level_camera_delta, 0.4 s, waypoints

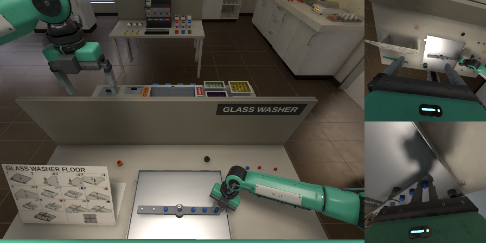R 148 801 200, -28 91 -30, 86 9 -50, 16. L -248 284 373, 0 100 0, 100 0 0, 110. Base. Head 0 48. Camera 868, 0 74 67, 100 0 0

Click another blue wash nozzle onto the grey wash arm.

R499491499500500491484 L500501503500500500500 B500500500
